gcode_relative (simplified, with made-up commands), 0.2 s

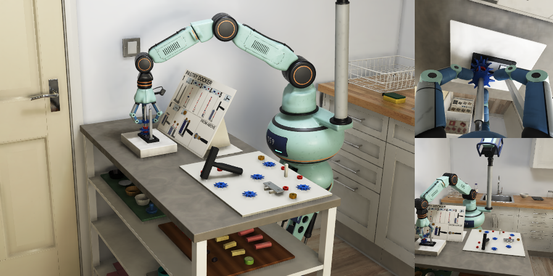R 594 -210 961, 0 0 -100, 31 95 0, 40, tips 0 -29 132, 24 14 132, -24 14 132. Base. Camera 1498 1942 1717, -46 -82 -33, -88 48 1

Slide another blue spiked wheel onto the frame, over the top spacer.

G91 G1 X0.0 Y0.0 Z0.0 A0.0 B0.0 C0.0 S25.1
M100 (thumb) 0.0 -5.2 2.3
M100 (index) 7.4 4.5 3.1
M100 (middle) -7.0 3.6 3.1
